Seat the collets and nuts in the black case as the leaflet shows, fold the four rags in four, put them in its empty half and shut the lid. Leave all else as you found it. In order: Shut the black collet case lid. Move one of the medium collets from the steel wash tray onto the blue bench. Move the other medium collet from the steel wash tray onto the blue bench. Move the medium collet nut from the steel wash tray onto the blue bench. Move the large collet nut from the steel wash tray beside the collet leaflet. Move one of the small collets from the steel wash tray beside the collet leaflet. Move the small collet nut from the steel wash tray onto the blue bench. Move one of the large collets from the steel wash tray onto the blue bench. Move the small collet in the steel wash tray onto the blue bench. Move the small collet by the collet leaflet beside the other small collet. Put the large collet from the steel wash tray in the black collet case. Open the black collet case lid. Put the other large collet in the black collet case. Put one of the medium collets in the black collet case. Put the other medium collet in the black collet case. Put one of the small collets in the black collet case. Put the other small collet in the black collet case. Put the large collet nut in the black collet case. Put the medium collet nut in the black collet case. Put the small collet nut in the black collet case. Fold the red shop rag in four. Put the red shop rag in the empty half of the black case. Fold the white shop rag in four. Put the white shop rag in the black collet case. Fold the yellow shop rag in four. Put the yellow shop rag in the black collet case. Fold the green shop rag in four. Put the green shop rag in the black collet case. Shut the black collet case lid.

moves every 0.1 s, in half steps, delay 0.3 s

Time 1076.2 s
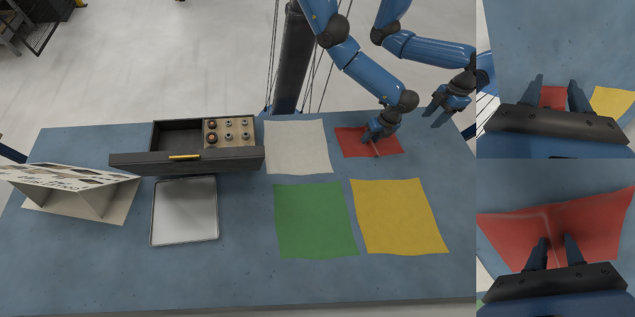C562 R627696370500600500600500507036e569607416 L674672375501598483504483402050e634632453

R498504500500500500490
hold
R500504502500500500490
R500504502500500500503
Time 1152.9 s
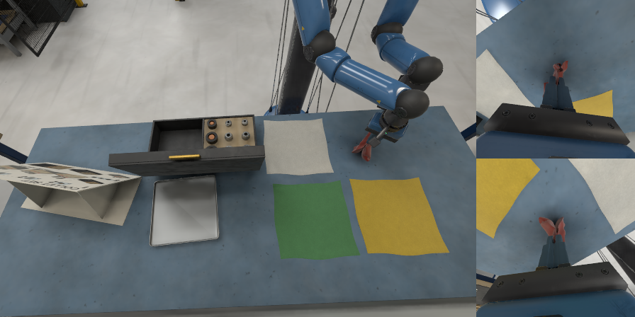C562 R611666353511599512419503558004e558618413 L624667371497600492582498442005e635633451

R467470505485524493500 L483470493487524493500
R467470505485522493500 L481470490485524493500
R466470503486524495500 L479472490485524493500
R462472501486524495500 L477474490487522493500
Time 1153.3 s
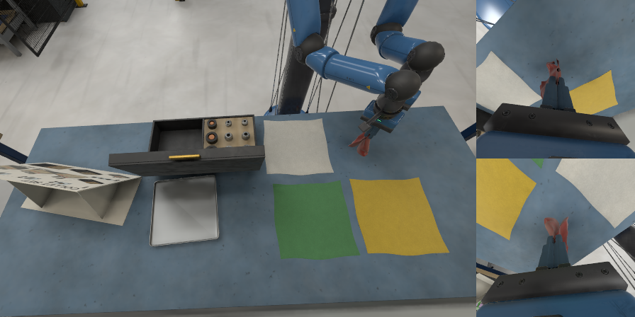C562 R603657354518598497432515572004e551624420 L620658369500598482569487429005e634633452

R456474502487524493500 L473474490487522493500
R442472503489524493500 L455470488487524493500
R428472502491524493500 L439468487489526493500
R422474502491524493500 L429468484491526493500
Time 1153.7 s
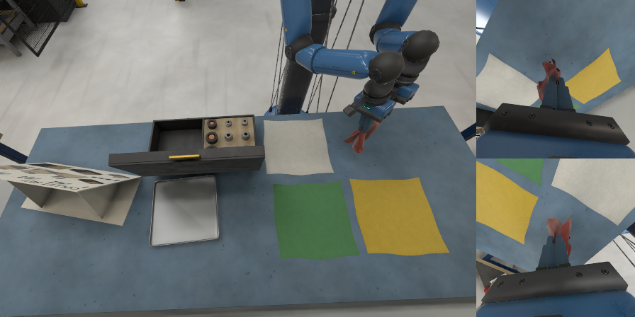C562 R595651355522596483447526581004e545628428 L614652367501596471554475420005e634633452

R420476502491526493500 L425472484491524493500
R420476502491526493500 L425474484491524491500
R422474502490524495500 L425474484491526491500
R424474502490524495500 L427474484493526493500
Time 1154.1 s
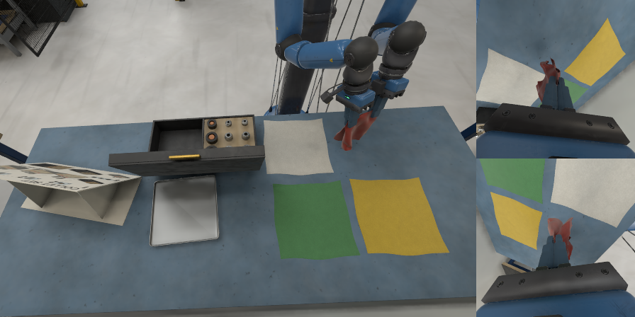C562 R580645356523593473463534586004e538631435 L601646364500593464539466414005e629632447

R427476504493522493500 L431474484492524495500
R436480503492520495500 L439476487492520495500
R444482501494518496500 L447480490492518495500
R456486502494514496500 L457484490492516495500
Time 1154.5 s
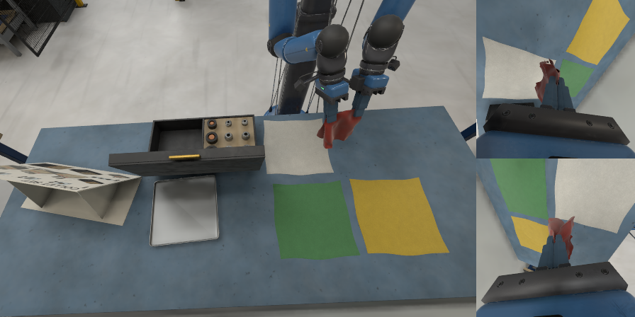C562 R563640356522590462481542589004e532633442 L585640360498591458519459411005e622629441

R466488501496512498500 L466490493496512498500
R482494501 L482492497498506500500
hold
R500500500
